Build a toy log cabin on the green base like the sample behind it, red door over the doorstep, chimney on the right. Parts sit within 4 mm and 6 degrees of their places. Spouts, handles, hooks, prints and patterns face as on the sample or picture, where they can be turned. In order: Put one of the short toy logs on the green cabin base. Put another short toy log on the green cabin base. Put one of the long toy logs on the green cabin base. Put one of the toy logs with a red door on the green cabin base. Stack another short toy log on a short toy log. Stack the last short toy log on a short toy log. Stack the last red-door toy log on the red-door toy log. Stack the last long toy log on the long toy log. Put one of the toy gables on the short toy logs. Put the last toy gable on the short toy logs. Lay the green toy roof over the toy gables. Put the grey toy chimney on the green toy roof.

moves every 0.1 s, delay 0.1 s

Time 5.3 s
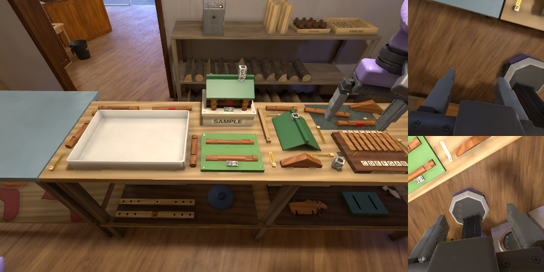C546 R590570333500600500595500469094e593507249 L331604320500600500600500505054e405530286

L500562498e495521514
L500561498500498500500
L501550498
L501538499
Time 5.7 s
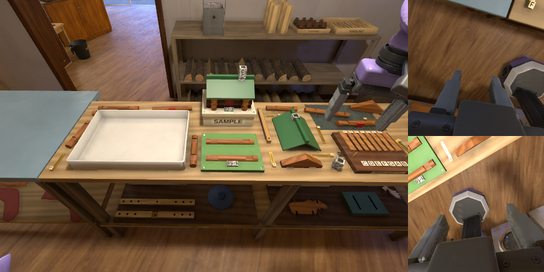C546 R590570333500600500595500469094e594507249 L331625319501600499600500507046e403538290

L501521500
hold
L500501500
hold
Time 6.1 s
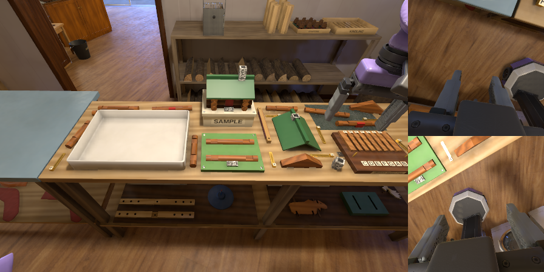C546 R590570333500600500595500469094e593507249 L331631319500600500600500507046e402541291

hold
B504500498
B514500492
B528500484
B542499476
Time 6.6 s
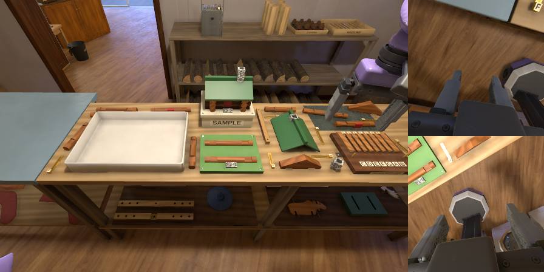C546 R591570333500600501595500469094e594507251 L331631320500600500600500507046e402541293

L502501506 B553499471
R503503505 B559498468
B560498468
L501499500 B557498469
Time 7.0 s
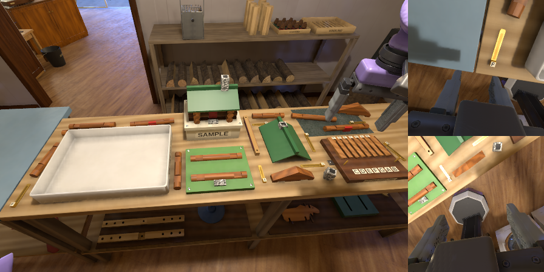C547 R591571332500600500595500469094e594507248 L331631319500600500600500507046e402540290

B549499475
L500499498 B537499481
B523500488
R498498496 L498499495
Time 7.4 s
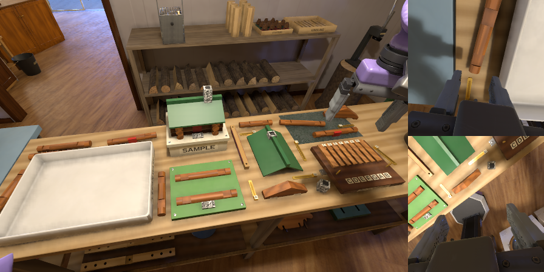C547 R591571332500600499595500469094e593507247 L331631318500600499600500507046e401541289

hold
hold
hold
hold
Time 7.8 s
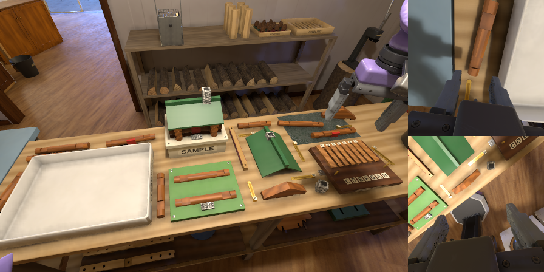C546 R590570333500600500595500469094e594507250 L331631319500600500600500507046e402541292

hold
hold
hold
L500505507500503500489
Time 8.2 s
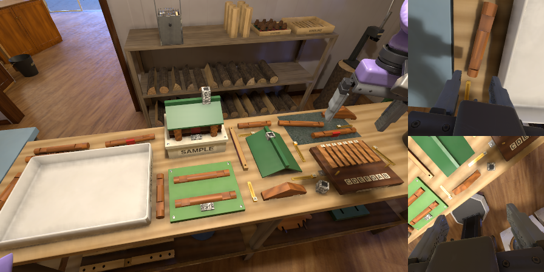C546 R590571333500600500595500469094e593507249 L331631319500600500600500507046e402541291

L500513517500506500500
L500525524500506500500
L499533524
L499537517
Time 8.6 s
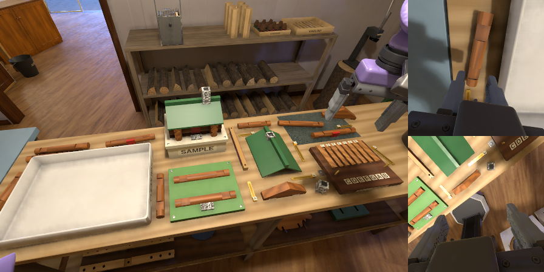C547 R590571333500600500595500469094e593507249 L331638326500600499600500501035e399548293

L500537508
L500534502
L500529500
L500523500
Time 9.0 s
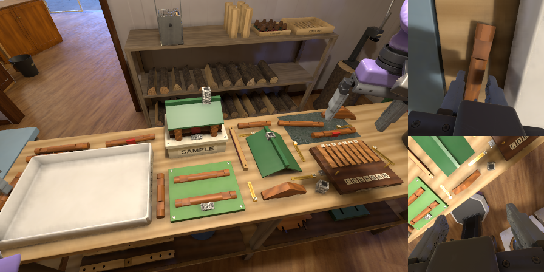C546 R590570333500600500595500469094e593507249 L331651328500600499600500501035e397557295

L500517500
L500510499
hold
hold
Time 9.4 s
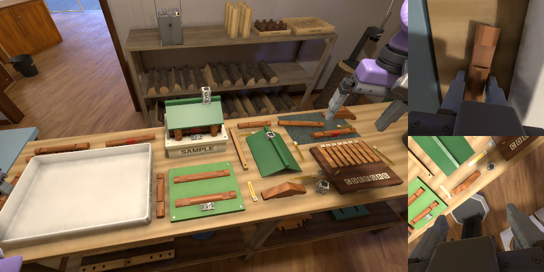C546 R590570333500600500595500469094e594507249 L330655328500600500600500501035e396560295

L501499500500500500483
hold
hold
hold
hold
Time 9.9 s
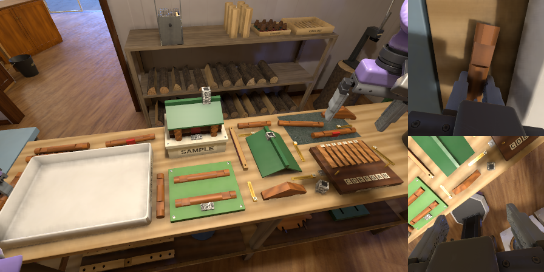C546 R590571333500600500595500469094e593507249 L331655328500600500600500501027e396560295

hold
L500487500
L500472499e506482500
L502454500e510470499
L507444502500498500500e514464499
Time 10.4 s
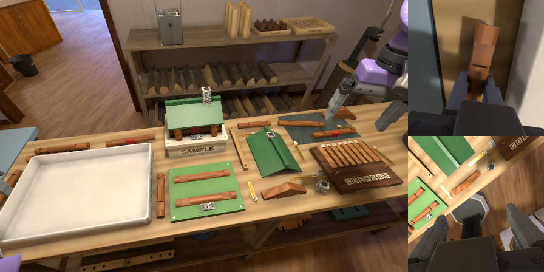C546 R591570333500600500595500469094e594507249 L331647328500600500600500501028e398554294

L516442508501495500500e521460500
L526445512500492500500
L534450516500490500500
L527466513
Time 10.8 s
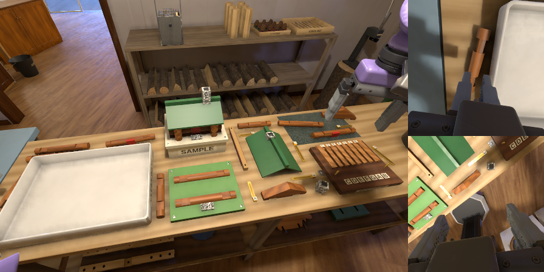C546 R590571333500600500595500469094e593507249 L338627332500600501600500510018e407540295

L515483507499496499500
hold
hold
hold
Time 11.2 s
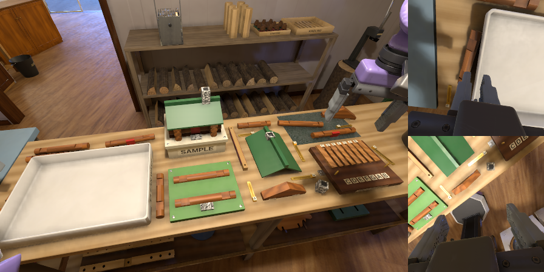C546 R590571333500600500595500469094e594507249 L342623333500600500599500513018e410537295

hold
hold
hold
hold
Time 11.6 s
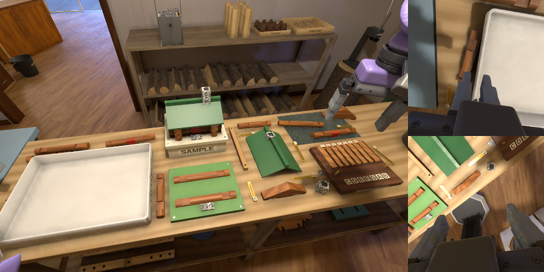C546 R590571333500600500595500469094e593507249 L342623333500600500599500513018e410537295

hold
L494505491500502496522
L488510482501504491500
L484514475501506488500
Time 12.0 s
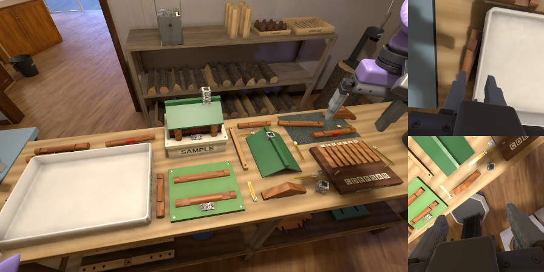C547 R590571333500600500595500469094e593507249 L340624331505600500599495511040e406538293

L482515474501506487500
L483515474501506488500
L484514476501505489500
L490509484501504492500
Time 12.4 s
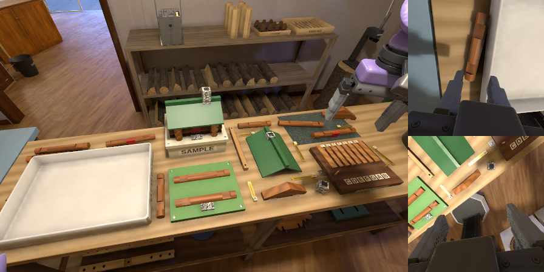C546 R590571333500600500595500469094e594507249 L334630321522598501598478503040e394546286

hold
hold
hold
hold
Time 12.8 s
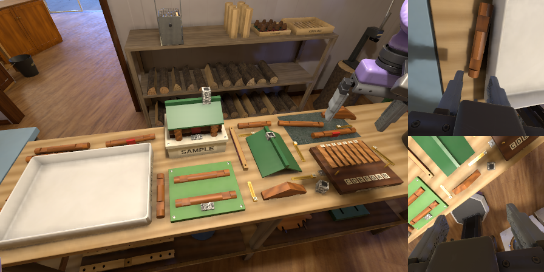C546 R590571333500600500595500469094e593507249 L333631320524597501597476501040e391549284

hold
L501507506500500500493
L502514511
L504521514
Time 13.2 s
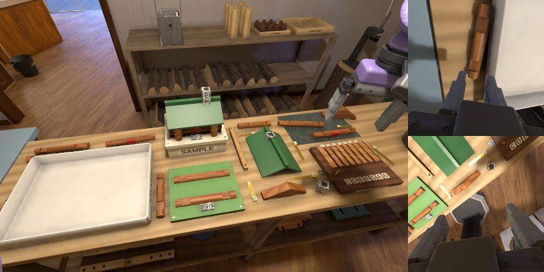C546 R590571333500600500595500469094e593507249 L333633322524597501597476501033e390551285

L505524512
L506526507
L506526503
L506526501
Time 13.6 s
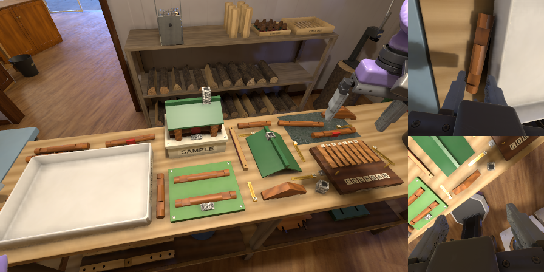C546 R590571333500600500595500469094e593507249 L335642324524597500597476502033e390556287

L506525500
L505520500
L504515500
L503511500
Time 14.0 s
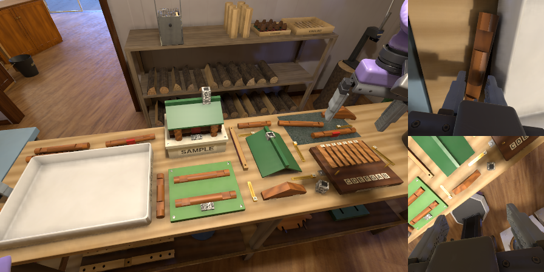C546 R590571333500600500595500469094e594507249 L337650325524597500597476502033e390560288

L503510500e503505504
L502510500
L502509500
L501506500
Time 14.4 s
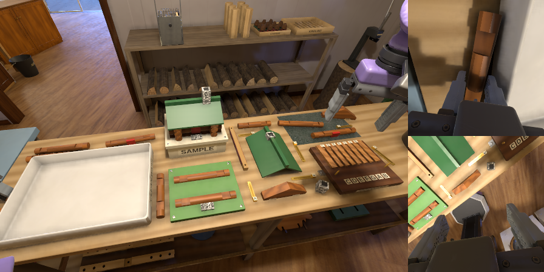C546 R590571333500600500595500469094e593507249 L338654325524597500597476501033e391562289

L501503500
hold
L500500500500500501485
hold
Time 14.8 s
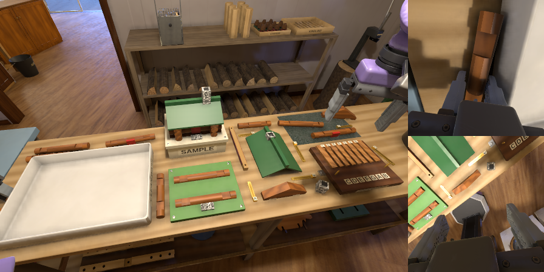C546 R590571333500600500595500469094e593507249 L338654325524597501597476502027e391562290

hold
hold
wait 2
L500486500500500501500
L500471500500500502500
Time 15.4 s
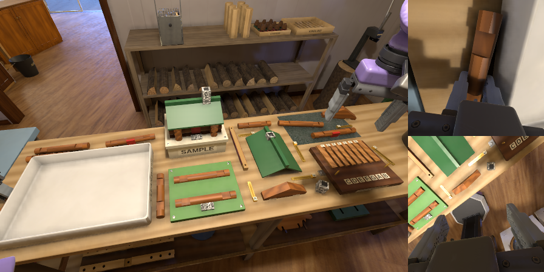C546 R590571333500600500595500469094e594507249 L338654325523597501597477502027e391561290

L501454500500500503500
L505445500499498503500
L518444504499494503500e527452503
L532450508499489503500
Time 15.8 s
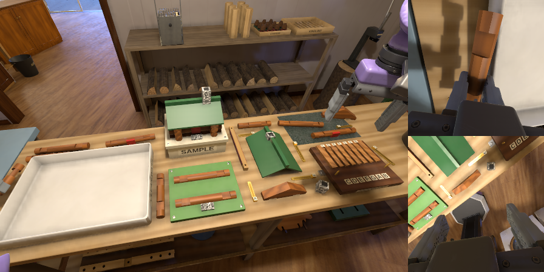C546 R590571333500600500595500469094e593507249 L340636325519598501598481504027e397546290

L545460511499484503500
L553468512499481503500
L557475513499480503500
L559479513499480502500e556470505
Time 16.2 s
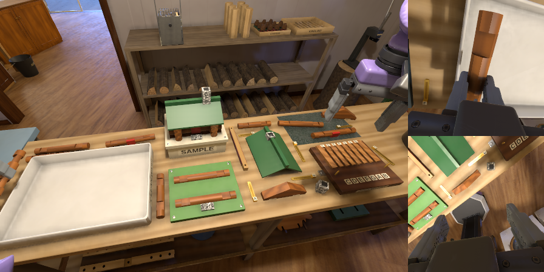C546 R590571333500600500595500469094e593507249 L357623330514599504596486525027e414529292

L560481514499479502500
L560482514498479502500
L560482514498479502500
L560482514498479502500
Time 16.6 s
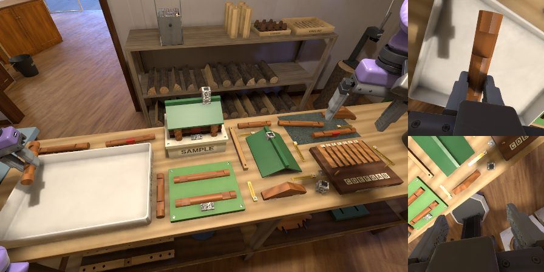C546 R590571333500600500595500469094e593507249 L378616335509599506586489549027e435520292

L560482513498479502500e557491494
L561482514498479501500e557495492
L561482514498479501500e553497489
L561482514497479501500e542494482
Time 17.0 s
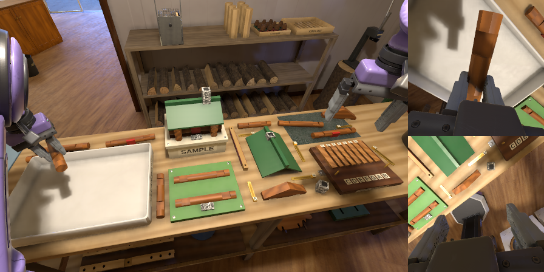C546 R590571333500600500595500469094e593507249 L402608341504600506568493573027e455518289

L561482513497479501500e530490477
L561482513497479501500e520487475
L560482513497480501500e514488476
L558482513497480501500e509490479
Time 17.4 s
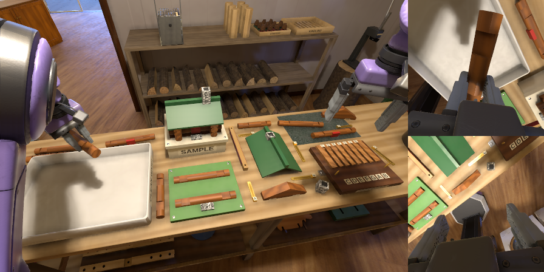C546 R590571333500600500595500469094e593507249 L421603345501600503550497586027e465514281

L549485511497483501500e505493485
L537489508497487501500e501495491
L522494505
hold
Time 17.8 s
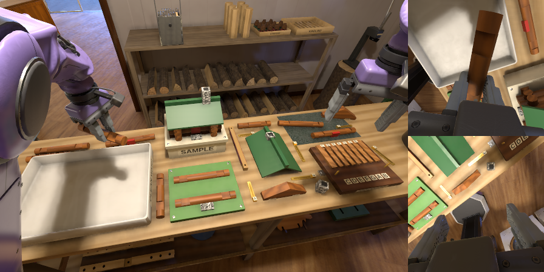C546 R590571333500600500595500469094e593507249 L435598348499600500535501594027e466512276

hold
hold
hold
hold
Le492497498
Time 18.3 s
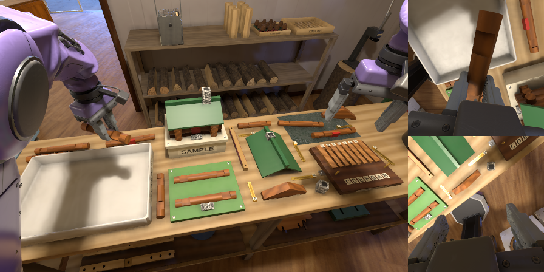C546 R590571333500600500595500469094e593507249 L435598348500600500534500594027e466512276

Le484493497
Le481493496
hold
hold
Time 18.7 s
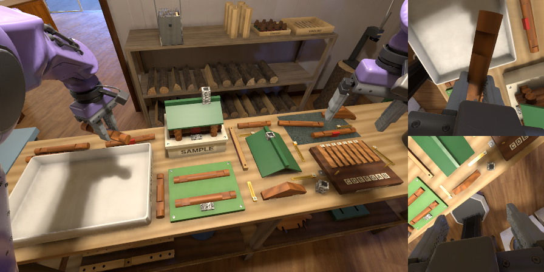C546 R590571333500600500595500469094e593507249 L436598348500600500534501594027e461510275

hold
hold
B500500498
B500500492
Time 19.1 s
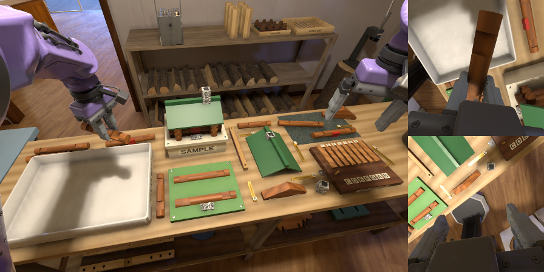C546 R590570333500600500595500469094e593507249 L435598348500600500534501594027e461510275

B500500484
B500500475
R502500499 L502500500 B500500467
B500500460
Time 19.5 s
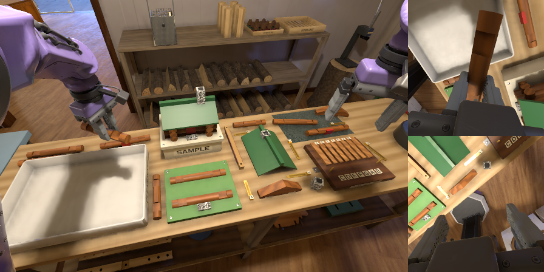C546 R591570333500600500595500469094e594507248 L436598348500600500535500594027e462510276

B500500453
L501499500 B500500446
R500500499 B500500440
R501500499e504501500 B500500435
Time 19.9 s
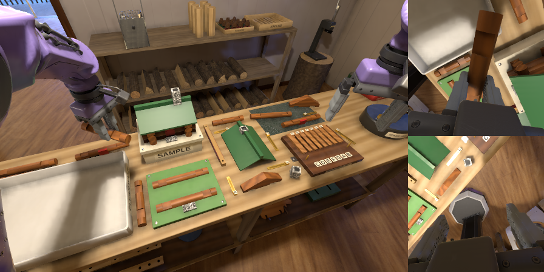C546 R591570332500600500595500469094e594507247 L436598348500600500535501594027e463510276

Re505501500 B500500430
L501500500 B501500425
R501500499 L501500500 B501500421
B500500418
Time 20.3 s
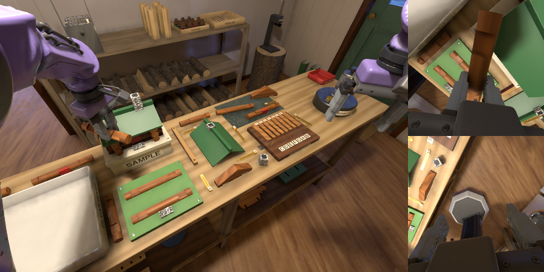C546 R591571332500600500595500469094e596507246 L436598348500600500535501594027e463510277

B500500416
B500500415
B501500415
B501500415
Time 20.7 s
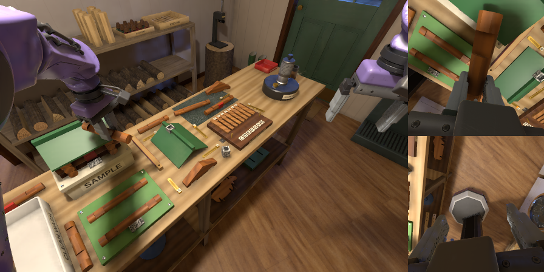C546 R591571332500600500595500469094e596507246 L436598348500600499535501594027e463510277

R500500500 B500500415
B500500417
B500500420
B501500424
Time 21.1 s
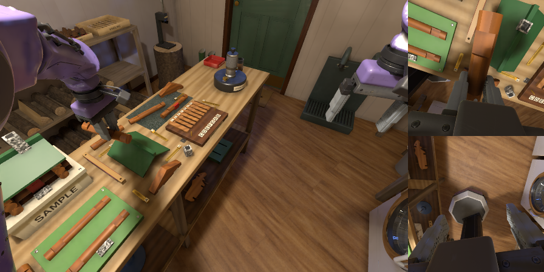C546 R591571332500600500595500469094e596507246 L436598348500600499535501594027e463510277

B500500427
B500500432
B500500437
B501500444
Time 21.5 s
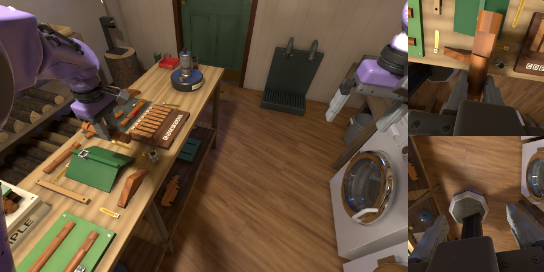C546 R591571332500600500595500469094e595507247 L436598348500600499535501594027e462510276

R499500500 B501500450
L499500500 B500500457
R498500501 B500500464
L498500499 B500500472
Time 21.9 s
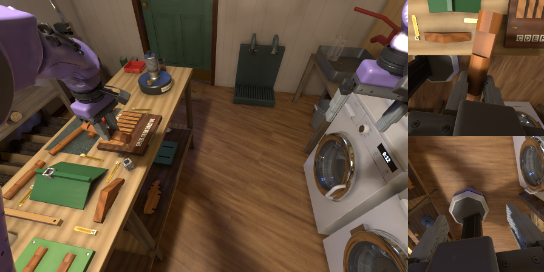C546 R591571332500600500595500469094e594507249 L436598348500600499535501594027e461510275

B500500480
B500500489
R499500501e495498501 L499500499 B499500496
B494500500
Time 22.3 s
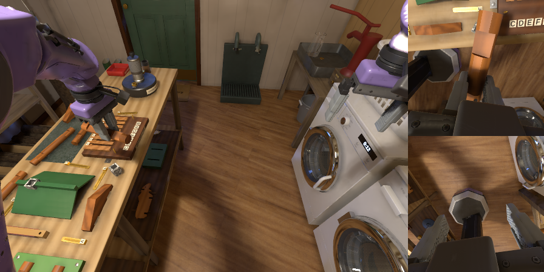C546 R591571333500600500595500469094e594507249 L436598348500600500534501594027e461510276

R499499500 B484500501
L499498498 B473500501
B462500502
B453500502
